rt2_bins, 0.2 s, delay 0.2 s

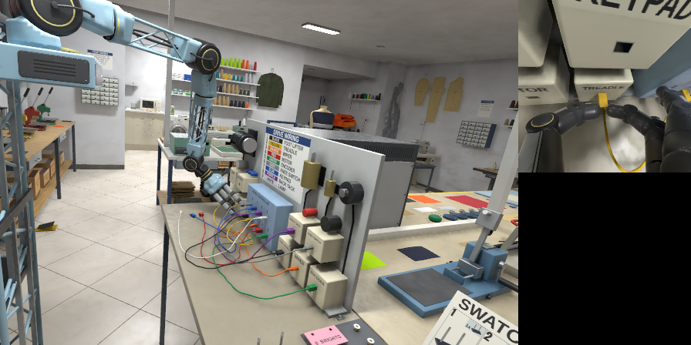R 725 275 67, 68 -22 -70, -16 -98 15, 7, tips 0 -18 158, 30 95 176, 0 13 161, -30 95 176. Base. Camera 230 -982 565, 43 87 -24, 90 -41 11

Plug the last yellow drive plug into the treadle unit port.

0 127 128 128 128 128 128 255 128 128 128 128 128 128 128 128 128 128 128 128 128 128 128
